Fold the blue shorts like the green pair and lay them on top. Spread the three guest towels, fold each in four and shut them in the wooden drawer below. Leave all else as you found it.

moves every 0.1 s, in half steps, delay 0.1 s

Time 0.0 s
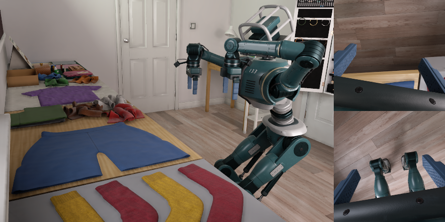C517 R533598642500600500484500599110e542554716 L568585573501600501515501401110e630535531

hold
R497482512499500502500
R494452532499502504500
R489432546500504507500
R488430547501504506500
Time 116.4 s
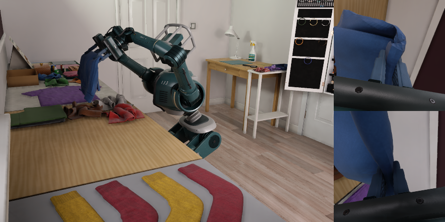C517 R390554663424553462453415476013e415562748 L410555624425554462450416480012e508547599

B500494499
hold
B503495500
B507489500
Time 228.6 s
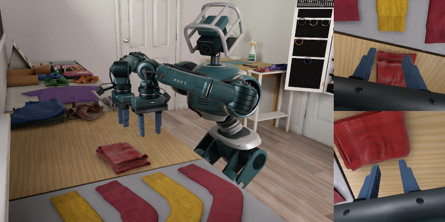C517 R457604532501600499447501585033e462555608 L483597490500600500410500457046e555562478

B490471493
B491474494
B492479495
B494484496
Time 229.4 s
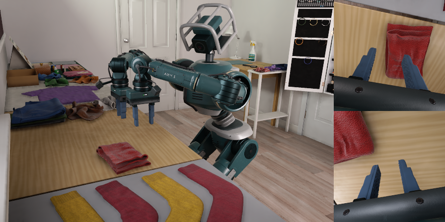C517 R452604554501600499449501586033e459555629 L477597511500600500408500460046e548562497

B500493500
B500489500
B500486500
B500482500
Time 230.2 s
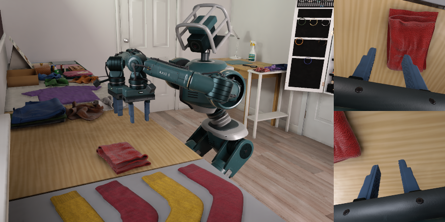C517 R446604564500600499449501586033e454555639 L471597521500600500408500460046e543562507

B500471500
B500468500
B500466500
B500465500
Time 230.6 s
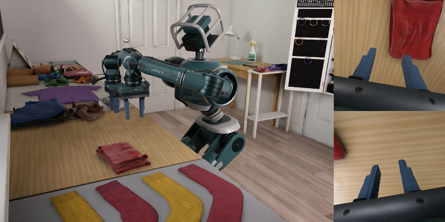C517 R441604575500600499449501586033e448555651 L465597533500600500408500460046e537562519

B500464500
B500463500
B500462500
B500462500
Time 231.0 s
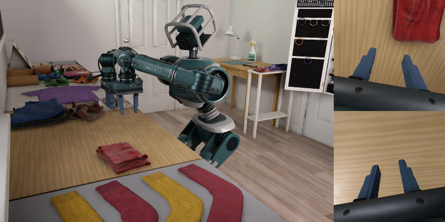C517 R433604590500600499449501586033e440555665 L458597547500600500408500460046e529562533

B500462500
B500462500
B500462500
B500463500
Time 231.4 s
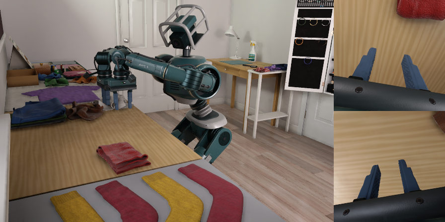C517 R425604605500600499449501586033e432555680 L450597562500600500408500460046e522562548

B500464500
B500465500
B500466500
B500467500
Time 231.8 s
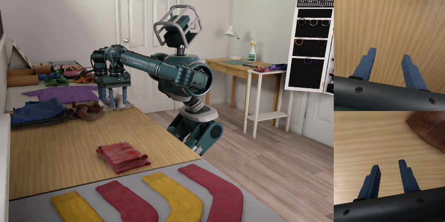C517 R418604619500600499449501586033e425555695 L443597577500600500408500460046e514562563

B500469500
B500471500
B500475500
B500477500
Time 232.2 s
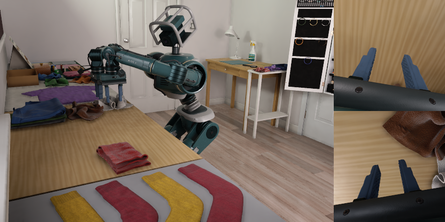C517 R411604632501600499449501586033e419555707 L436597589500600500408500460046e508562575

B500479500
B500482500
B500485500
B500488501
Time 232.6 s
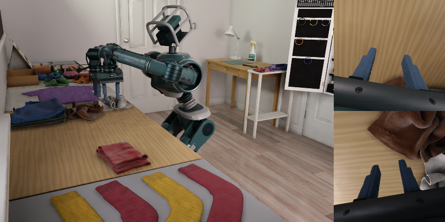C517 R407604640501600499449501586033e414555715 L432597598500600500408500460046e504562583

B500491500
B500494500
hold
hold
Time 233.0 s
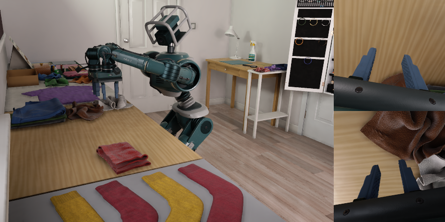C517 R405604644501600499449501586033e412555719 L430597601500600500408500460046e502562587

hold
hold
hold
R509490523500498500503 L492492516500492500500
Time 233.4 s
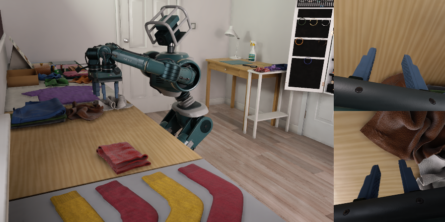C517 R405604644500600499449501586033e412555719 L430597601500600500408500460046e502562587

R518478545 L483484529500482500500
R521472555500498500500 L479480539499480502500
R522474553500496500500 L480482537499480502500
R524476551 L481482536500480500500
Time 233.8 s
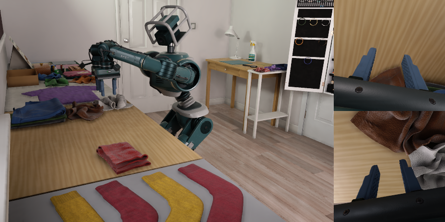C517 R409600653500600499448501585036e409551727 L427593608499600500414500449046e498560589

R522474553500498500500 L479480536500480500500
R521474552501496498503e494476549 L479482536500480500500e475480520
R521474552501496498500 L480482537500480500500e478472522
R521476552 L481482536499480502500e478474522
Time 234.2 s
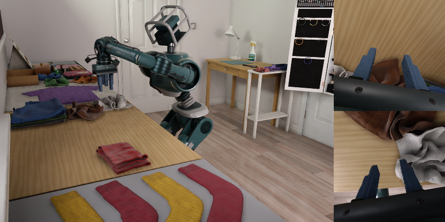C517 R414595665500600499445501584039e406546739 L422589616500600500423500436046e492557593

R521476552500498500500 L481482536499480502500
R521474552502496501500 L481482536500480500500
R522474553503496499503 L480482537500480500500
R522474553501496498500 L479482536500480500500
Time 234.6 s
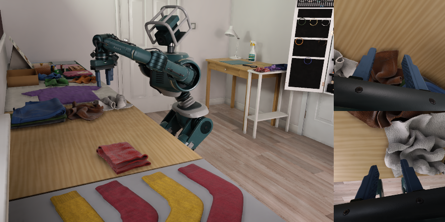C517 R418589676500600499444500583042e406543750 L418585624500600500434500425046e487552598

R521476552 L480482535500480500500
R521476552500498500500 L481482536499480502500
R521476552500498500500 L480480537499480502500
R522474553500496500500 L480480537500480500500
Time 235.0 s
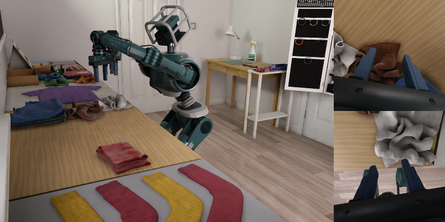C517 R423584688500600499442501581042e406541760 L414581632500600500446500416046e481549603

R521476555502496501503 L480482537500480500500e479480532
R522476553 L480482535500480500500
R521476552501498498503 L481482536500480500500
R521476552501496498500e514494545 L481482536499480502500
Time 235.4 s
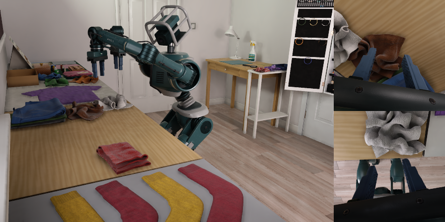C517 R428578700499600500440500580046e407540770 L409577640500600500460500408046e476545610

R519478548e516492542 L481482533499482502500
R512484529500498500500 L488490521500488500500
R503494509
hold
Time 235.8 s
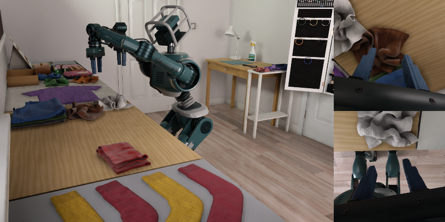C517 R431574708500600499438500579046e410539779 L406574646500600500471500404046e472543617

hold
L498512496500516500500
L494524491500530500500
L493528488500536500500
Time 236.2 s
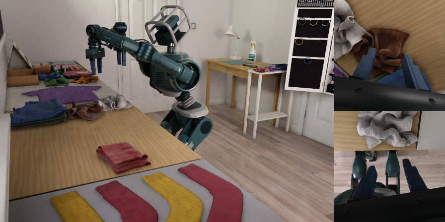C517 R431574708500600500438500579046e410539779 L406576645500600500463500407046e472544616

L494526491502536501500
L494526491502536501500
L494528491500536500500e501512491
L494528491500536500500
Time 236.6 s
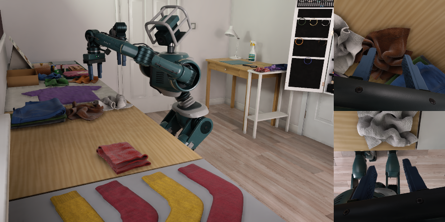C517 R431574708500600500438500579046e410539779 L404582643499600500439500421046e471548614

L494526491500536500500
L494528491500536500500
L494528491500536500500
L494528491500536500500
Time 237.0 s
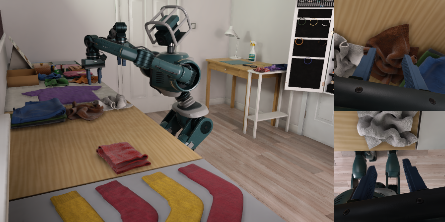C517 R431574708500600500438500579046e410539779 L403588641499600500420499441046e471552612

L494528491500536500500
L492528490502536501500
L492528490502534501500e504512491
L494528491500534500500
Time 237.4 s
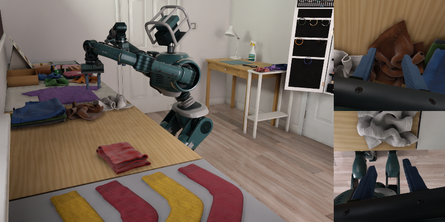C517 R431574708500600500438500579046e410539779 L401594639498600501406498465046e470556610

L494526491499536502500
L494528491500536500500
L494526491500536500500
L494528491500536500500
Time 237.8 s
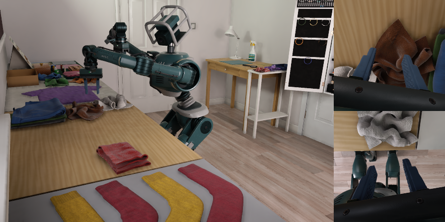C517 R431574708500600500438500579046e410539779 L400601637498600501400498491046e470559609

L494528491500536500500
L494528491500536500500
L494526491500536500500
L495526489502534501500
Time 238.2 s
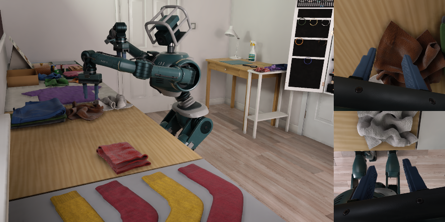C517 R431574708500600500438500579046e410539779 L399607635497600501402497520046e470563608

L494528491502534501500e501512496
L494528491500536500500e498508499
L494526491500534500500
L496516495499520502500
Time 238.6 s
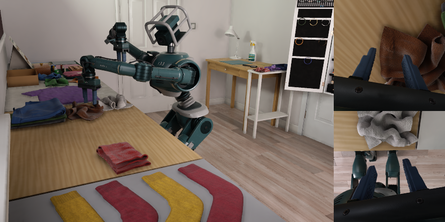C517 R431574708500600500438500579046e410539779 L397613633497600502411497545046e470566607

hold
L500498500500500500500
hold
L500500500
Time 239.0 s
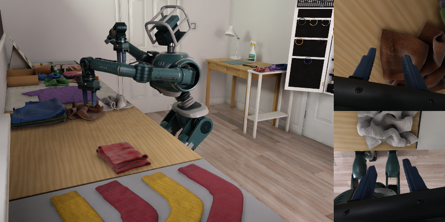C517 R431574708500600500438500579046e410539779 L397614632497600502413496550046e470567606

L500502500
L500510500
L499520497
L499524497
L498524499500498500500
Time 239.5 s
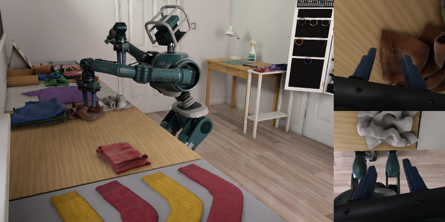C517 R431574708500600500438500579046e410539779 L397616632497600502413496550046e470568606

L497524498
L497524498500498500500
L499524497
L499522497
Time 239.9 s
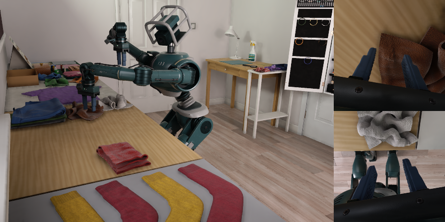C517 R431574708500600500438500579046e410539779 L396622631497600502413496549046e469571606

L497522498500498500500
L497524498
L498524499
L498522496500498500500
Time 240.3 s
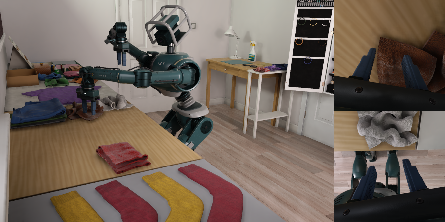C517 R431574708500600500438500579046e410539779 L396627631497600502412497548046e469574606

L498522496
L498522499
L500514500
hold
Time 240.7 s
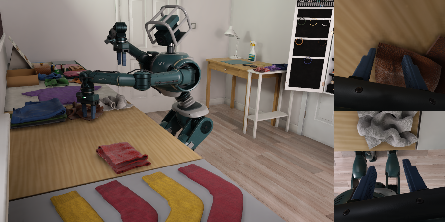C517 R431574708500600500438500579046e410539779 L395632630497600502412497547046e469577606

hold
hold
L500502500
L498504499
L498508499e499498502
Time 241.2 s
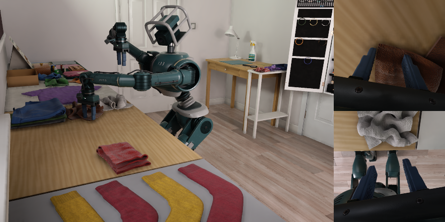C517 R431574708500600500438500579046e410539779 L395633630497600502412497547046e469577606

L500510500e503496499
L500508500500498500500
L500500500500500500500
hold
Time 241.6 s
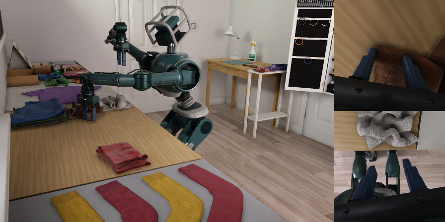C517 R431574708500600500438500579046e410539779 L395634630497600501411496546046e469577606

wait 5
L500504500
L500506500500498500500
hold
L500506500
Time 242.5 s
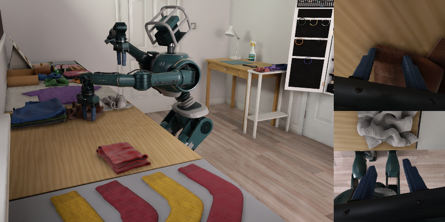C517 R431574708500600500438500579046e410539779 L395634630497600501411496546046e469577606

hold
L500508500
hold
L500508500500500500495
hold
L497508501502500501495
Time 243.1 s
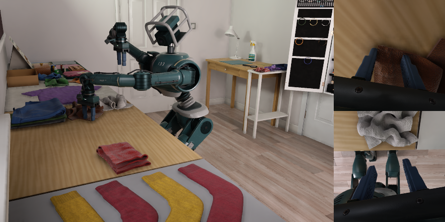C517 R431574708500600500438500579046e410539779 L395634630496600501411496546042e469577606

L496508502
L496508502501500498496
L495508504500500500500
L496508502502500501496
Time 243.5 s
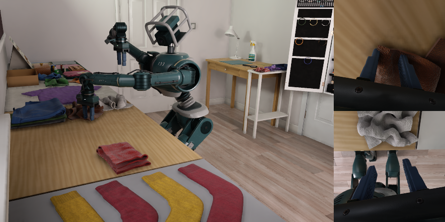C517 R431574708500600500438500579046e410539779 L394634630496600502412496546033e468577606

L494508501
L494508501500500500495
L493506503
L495508504501500503496
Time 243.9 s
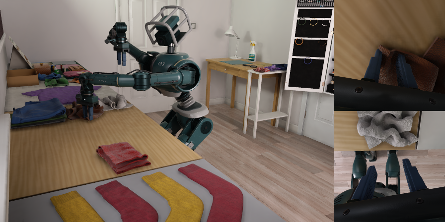C517 R431574708500600500438500579046e410539779 L393634631495600502412495546025e468577607

L495508504
L496506502502500501495
L493508503503500502500
L495508504502500504496
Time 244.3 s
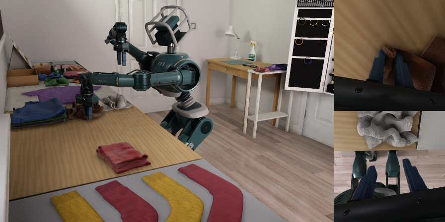C517 R431574708500600500438500579046e410539779 L393634631494600503412493546016e468577607

L495506504
L495506504502500504496
L495508504504500505500
L496508502504500505497
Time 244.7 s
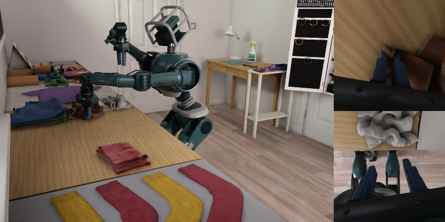C517 R431574708500600500438500579046e410539779 L392634632491599504412490546009e468578606

L496508502
hold
hold
hold
L499508502500500500490
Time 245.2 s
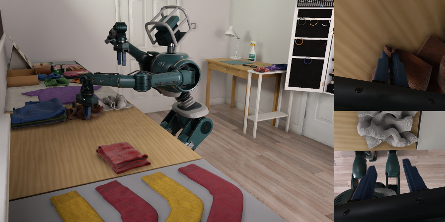C517 R431574708500600500438500579046e410539779 L391634632489599505412488546005e469578606

hold
hold
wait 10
R497502498500494500500 L503492492500498500500
R494502494500490500500 L507476483500496500500
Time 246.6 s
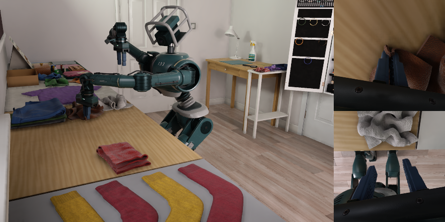C517 R431574708500600500438500578046e410539779 L391633632489599505412488546004e469578606

R496500492500488500500 L510468478502494501500
R496498492500486500500 L512466479500494500500
R494500491500486500500 L514472478501494498500
R492502490500486500500 L515480477501492498500
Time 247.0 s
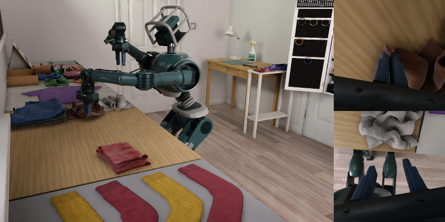C517 R430574707500600500430500572046e409540777 L394627627489599505410487542004e472575603

R492502487500482500500 L516486472500488500500
R490502486500480500500 L516488472500486500500
R488506485500478500500 L519492472500484500500
R487508484500478500500 L520492473500484500500e524488482
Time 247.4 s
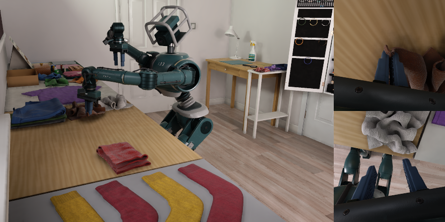C517 R428575704500600500421500562046e408541774 L397624622488599505407487534004e476574599

R484508480500478500500 L521492471500482500500
R484508480500478500500 L524492468498482499500
R483510479500478500500 L525494466498484499500
R481512478500478500500 L524494468500484500500
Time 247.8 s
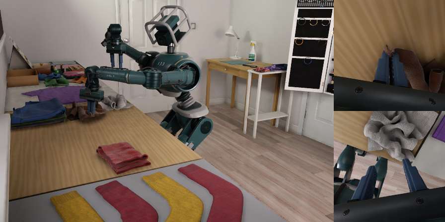C517 R424576699500600500412501547046e406543770 L402622615488599503403488522004e481572595

R482512476500478500500 L526494467500484500500
R482512476500480500500 L526496467500484500500
R481512478499478502500 L526496467500482500500
R481512478499478502500 L526498467500482500500
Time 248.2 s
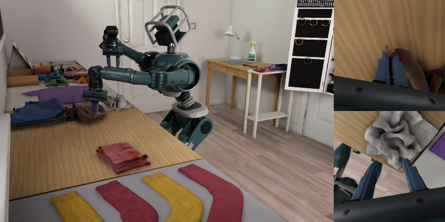C517 R420579694501600500405501532046e404546766 L408621608488599502401487510004e488572591

R481510478500478500500e498504482 L526498467500484500500
R481510478500478500500e499502483 L525498469500484500500
R483510479500480500500e502496487 L525498469500484500500
R484510480500480500500e503490488 L524500470500486500500
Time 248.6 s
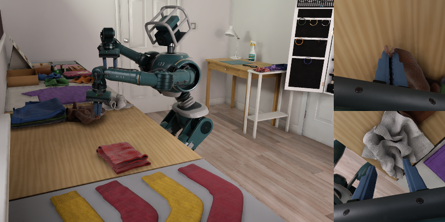C517 R416581689500600500401500515046e403547762 L414620600487599500401487497004e494572588

R486508481499480502500e502494487 L524500470500488500500
R483510482499482502500 L525502469501488498500
R483510482500482500500 L526500472498490499500
R483510482500482500500 L526500472498490499500
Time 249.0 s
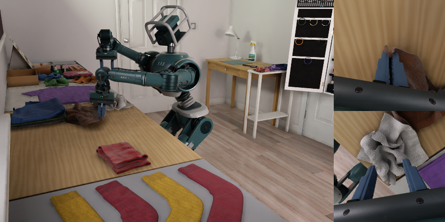C517 R413584685500600500400500501046e403547759 L419620594488599499401488488004e500573586

R485510483500482500500 L524500470500488500500
R485510483500482500500 L524500470500488500500e526496493
R486508481500482500500 L527500470500490500500e526496493
R484508480500482500500 L527498470500490500500e526502493
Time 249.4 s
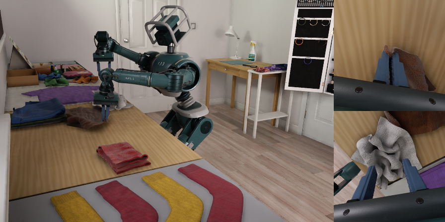C517 R409586681500600500401500486046e402549755 L425620587488599498403488480004e506573584

R483510482500482500500 L526502472500488500500e528502494
R485510483500482500500 L526502472500488500500
R485508483499482502500 L526500472500490500500
R484508480499482502500 L524498470500490500500
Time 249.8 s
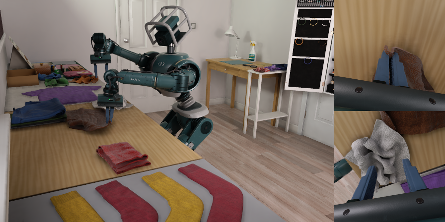C517 R406587677500600500404500473046e402551751 L431621581488599497405488473004e512573583

R486510481500482500500 L527500470500488500500
R485510483500482500500 L527500470500488500500
R485510483500482500500 L527500470500488500500
R485510483500482500500 L524500475501490498500
